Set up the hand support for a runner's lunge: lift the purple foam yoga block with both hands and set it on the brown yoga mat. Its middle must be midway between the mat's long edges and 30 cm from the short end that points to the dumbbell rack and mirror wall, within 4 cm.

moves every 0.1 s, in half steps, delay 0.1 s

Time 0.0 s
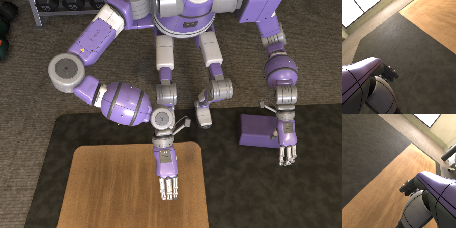C549 R499714363500600500510500400096t515488623i521606624m504606625r487607622e429635404 L601737405500600500490500599096t515512623i521394624m504394625r487393622e604677502

hold
Lt507496501i500497499m500499500
Lt537474501i501491496m500491499r500496499
Lt557443487i503475486m500478495r499487495
Lt549419467i505470479m500461483r497472485
Lt509413453i504473478m500465479r496470480
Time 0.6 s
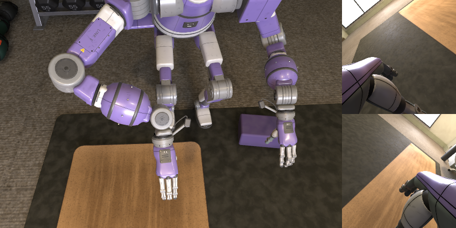C549 R499714363500600500510500400096t515488623i521606624m504606625r487607622e429635404 L601737405500600500490500599081t565474619i523378616m504377622r487384618e604677502

Lt486440464
Lt480470482m501492491r498490491
Lt487488493i501495494r499495495
Lt493495497i501495494
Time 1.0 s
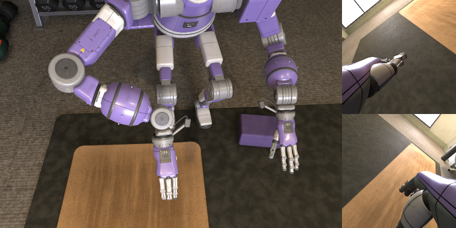C549 R499714363500600500510500400096t515488623i521606624m504606625r487607622e429635404 L601737405500600500490500599031t563401577i526361602m504348603r483358600e604677502

Rt507504501i500503499m500501500 Li501496496m500499500
Rt537527501i501509496m500509499r500504499
Rt558557487i503525486m500522495r499513495 Li500498497
Rt549581466i505530479m500538483r497528485 Li500498497
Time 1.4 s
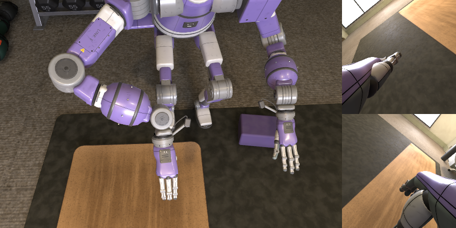C549 R499714363500600500510500400096t528495625i521609623m504609625r487608621e429635404 L601737405500600500490500599029t556396574i527357598m505346602r483355597e604677502

Rt509586453i504527478m500535479r496530480 Li500500499
Rt486560464r496521484
Rt481531480m501508492r498511490
Rt487512493i501505494m501503497r499505495
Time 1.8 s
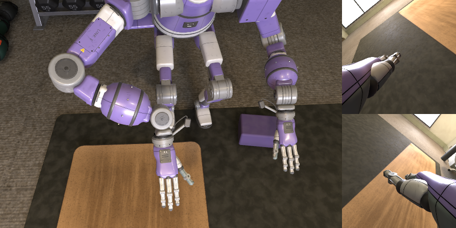C549 R499714363500600500510500400037t570592581i526638603m504650605r483640602e429635404 L601737405500600500490500599029t556396574i527357597m505346602r483355597e604677502

Rt492505499i501505494
R500504500i501503496m500501499e495522510 L500504500
R500516500t498501500i501503496e488560526 L500516500e504510499
R500530500i500503496e488584537 L499528498e503518497
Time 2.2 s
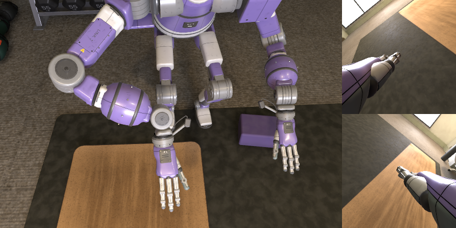C549 R499714363500600500510500400029t556604575i526641600m505653602r483645597e428636404 L601737405500600500490500599029t556396574i527357597m505346602r483355597e604677502

R499532498e491582538 L500530500e501520497
R498522501t501500500e497568536 L500522500e500514500
R498512501e497542527 L501512502e500506500
Rt501499500e501516513 Le502500499
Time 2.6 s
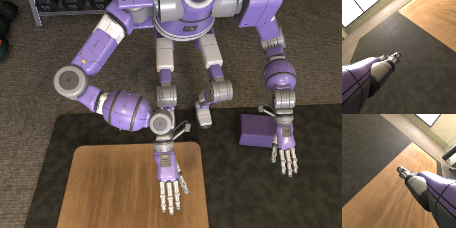C549 R499720363500600500510500400029t556604574i526641600m505653602r482645597e427652412 L601743405500600500490500599029t556396574i527357597m505346602r483355597e605680502

Rt499500500
Ri501503496
hold
R503500503t497501500 L499500503
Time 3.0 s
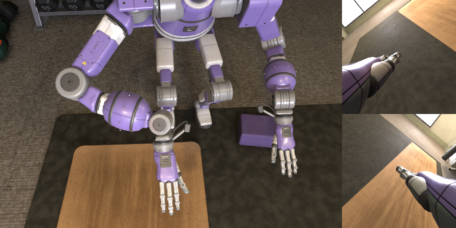C549 R499721363500600500510500400029t557603574i526641600m505653602r482645597e427655413 L601743405500600500490500599029t556396574i527357597m505346602r483355597e605680502

R508500510504502499500t500501500 L500500511503500501500
R516500520507506497500t501500500 L500500523504502500500
R529502530511508496500t501500500 L502500538507504502500
R542502544515512494500 L503500559511504502500
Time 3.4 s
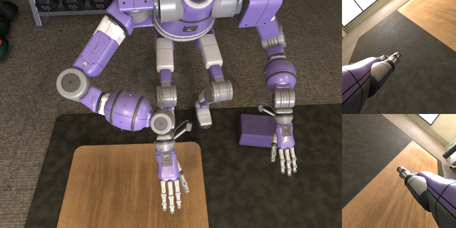C549 R500721365501600503508502400029t556604574i527641600m505653602r482645597e428655413 L601743407500600502490498600029t556396574i527357597m505346602r483355597e606679503

R556504556521516492500t499500500 L504500578514504503500
R564504566526518490500 L504502593519506504500
R570508570528518489500 L502504600521508505500
R573510573529520487500 L505504607522508507500
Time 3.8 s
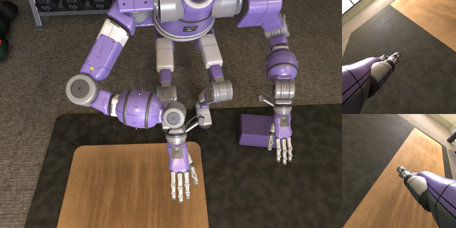C549 R511721377508598516498516401029t555604574i527641600m505653602r482645597e434660411 L601743422498599511494489599029t556396574i527357597m505346602r483355597e610671512

R571510569529522487500 L505506607522508507500
R568512566528522489500 L505506607523508504500
R567516564528520489500 L505508607523508504500
R567518562528520489500 L505508607524508506500
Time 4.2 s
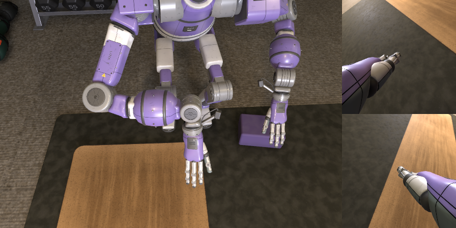C549 R527723392520592534485537408029t556604574i527641600m505653602r482645597e446668411 L602744446495596527501473596029t556396574i527357597m505346602r483355597e615657522

R563520559528520489500 L506510605522508507500
R563522559527520487500 L506512609524508506500
R560526556527520487500 L505512607523508504500
R561530558527520487500 L506514605523508504500
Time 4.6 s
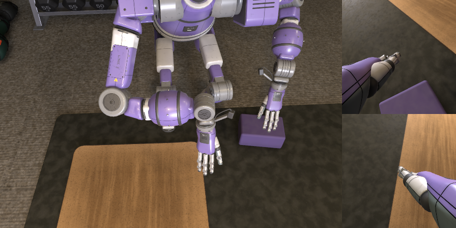C549 R541727405533581548477556421029t556604574i527642600m505653602r482645597e456675414 L603746469494590542508458591029t556396574i527357597m505346602r483355597e620644526

R560532556530520489500 L505516603524508506500
R559532554530522489500 L506518599521508505500
R559536554529522487500 L506520594521506505500
R557540553527522487500 L506520588521506505500e506492498
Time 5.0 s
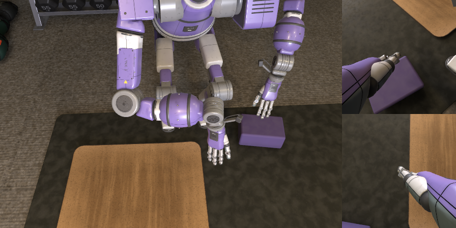C549 R555733418548566558472574439029t556604574i527642600m505653602r482645597e465682421 L604749491494582556514445582029t556396574i527357597m505346602r483355597e623636527

R557542553528522489500 L504522582519506504500e505498496
R554542552528522489500 L502522578517506504500e504504494
R552546551529522487500 L505524573517508504500
R549548550527520487500 L504524567516506502500
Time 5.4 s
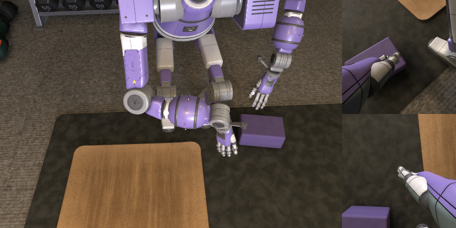C549 R567741429562549561470587460029t556604574i527642599m505653602r482645597e472688430 L605753510494574567520435573029t556396574i527357597m505346602r483355597e624636526

R546546547525520488500 L502522561514504503500
R539542541522518491500 L501520553512504504500
R529534532519514493500 L503516542510504503500
R522526524513510495500 L502512527
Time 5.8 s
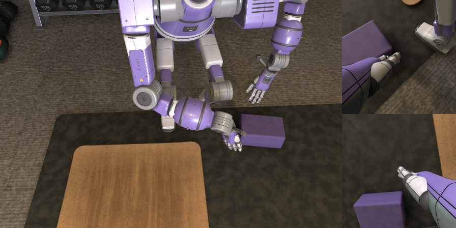C549 R577750439574531559474595482029t556604574i527642599m505653602r482645597e479691439 L606758523495566575524428565029t556396574i527357597m505346602r483355597e624639524

R514518514507508497500 L500508517504502500500
R507510508504504499500 L499506509
L500502504
hold
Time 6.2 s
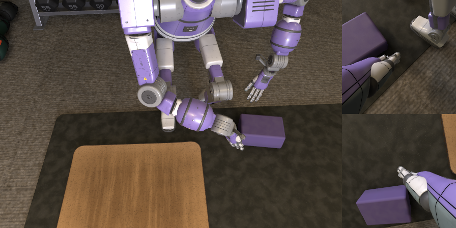C549 R581754442578525557476597491029t556604574i527642599m505653602r482645597e483692442 L606760528496563577526426562029t556396574i527357597m505346602r483355597e624640524

hold
hold
L501508497
L502518495
L503536490
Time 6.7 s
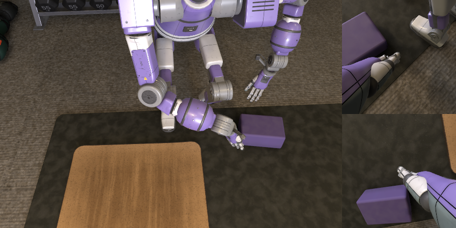C549 R581754442578525557476597491029t556604574i527642599m505653602r482645597e483692442 L606760527496563577526426562029t556396574i527357597m505346602r483355597e624641524

L503552486
L505568479
L502574471
L497554458500498500500
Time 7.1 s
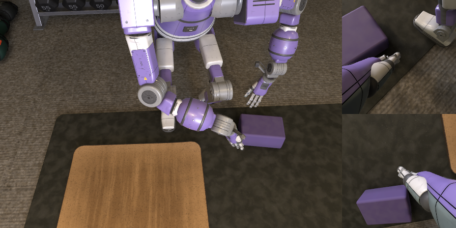C549 R581754442578525557476597490029t556604574i527642599m505653602r482645597e483692442 L607770525495563577526426562029t556396574i527357597m505346602r483355597e621651521

L490532450500496500500
L483512455499494498500
L476502464497490499500
L471498470498488501500
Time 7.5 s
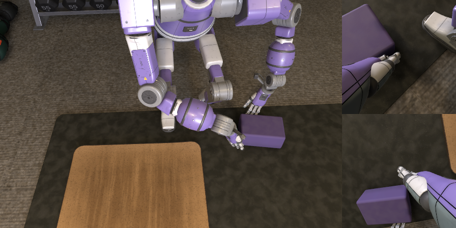C549 R581754442578525557476597490029t556604574i527642599m505653602r482645597e483692442 L605778516494563578524426562029t556396574i527357597m505346602r483355597e617661517

L471500470500488500500
L471500470500488500500
L474500471500488500500
L474500471500488500500
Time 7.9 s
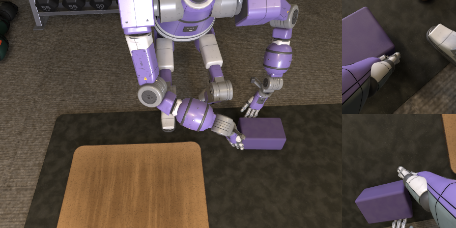C549 R581754442578525557476597490029t556604574i527642599m505653602r482645597e483692442 L599778510487563576518426564029t556396574i527357597m504347603r483355597e615662517

L473500470500488500500m500500499
L473500470500488500500
L473500470500488500500m500499498
L475500469498486501500
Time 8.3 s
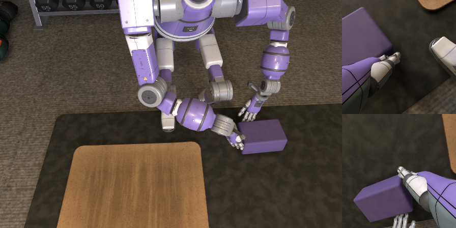C549 R581754442578525557476597490029t556604574i527642599m505653602r482645597e483692442 L592778503479563575512426566029t556396574i527357597m504347603r483355597e612665517

L477500468498486501500m500500499
L477500468500488500500
L477500468500488500500m500499499
L479500467500488500500m500497498
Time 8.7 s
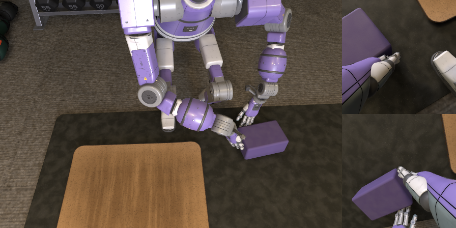C549 R581754442578525557476597490029t556604574i527642599m505653602r482645597e483692442 L587778496472563572505426567029t556396574i527357597m504348602r483355597e610668517

L480500469500488500500
L484500474500490500500m500500501
L488498481500492500500m500501501
L492494495m500499499
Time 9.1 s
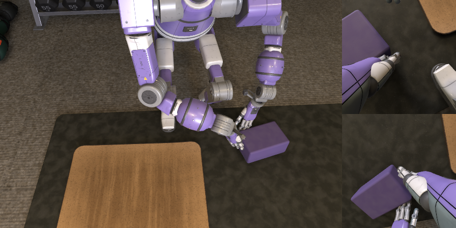C549 R581754442578525557476597490029t556604574i527642599m505653602r482645597e483692442 L583778491467563570501426567030t556396574i527357597m504345601r483355597e608670516

L494488507501496502500
L495474521501492502500m500498498
L497460525501486504500m500499499
L502444523502480506500
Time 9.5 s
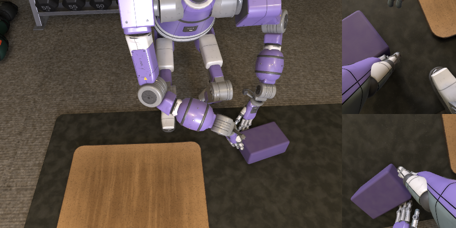C549 R581754442578525557476597491029t556604574i527642599m505653602r482645597e483692442 L582775491463563569498426567030t556396574i527357597m504345600r483355597e608667518

L511434513503472507500e516444537
Ri500502498 L520440503504468509500
Ri500503497 L528448494504464511500
L533462485504462511500
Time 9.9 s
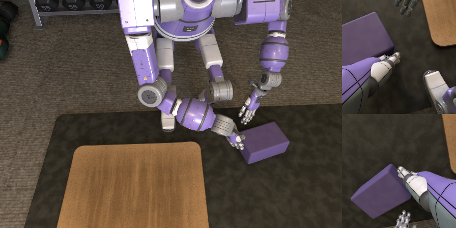C549 R581754442578525557476597491029t556604574i527642599m505653602r482645597e483692442 L583763494449560561489425565030t556396574i527357597m504345600r483355597e611657525

Ri500502497 L536472482504462511500
L541482478504464511500
L540486476504464509500
Ri500502498 L542490475504464509500
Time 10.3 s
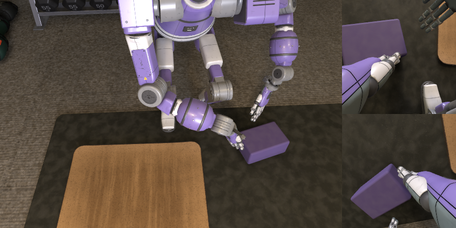C549 R581754442578525557476597491030t556604574i527643598m505653602r482645597e483692442 L591756489428553545478421557030t556396574i527357597m504345600r483355597e615652526

L542494475504464509500
Ri500502497 L543496473504464509500
Ri500501499 L544496470504464509500
Ri500499501 L546496469504464511500
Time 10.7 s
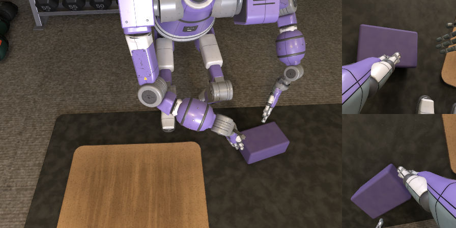C549 R581754442578525557476597490030t556604574i527645596m505653602r482645597e483692442 L598754483416548527470419550030t556396574i527357597m504345600r483355597e614653525

Ri500498502 L547498467504462511500
Ri500499501 L547498467504462509500
L547500467504464509500
L549500466504464509500
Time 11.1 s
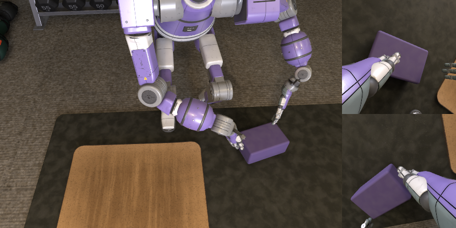C549 R581754442578525557476597490030t556604574i527644597m505653602r482645597e483692442 L609753475408540502464414537030t556396574i527357597m504345600r483355597e615658522

Ri500499501 L551500465504464509500
L549500466503466507500
L544502468503470507500
L536502476503474507500
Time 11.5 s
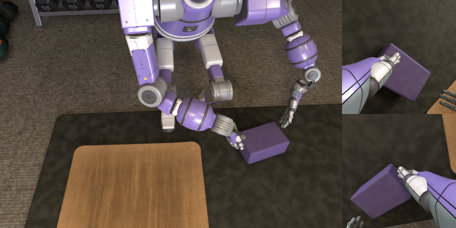C549 R581754442578525557476597490030t556604574i527643597m505653602r482645597e483692442 L618753468408534482462411527030t556396574i527357597m504345600r483355597e615661518

L531502480502478506500
L520502486503486501500
L514500491503492501500
hold
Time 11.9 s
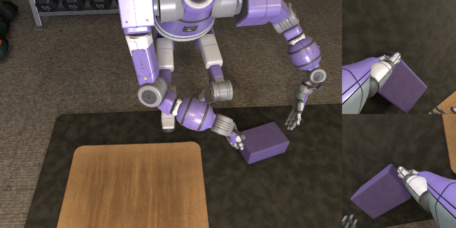C549 R581754442578525557476597490029t556604574i527643597m505653602r482645597e483692442 L624753463410531468462410519030t556396574i527357597m504345600r483355597e616664515

hold
hold
Re495496482
Re494488462
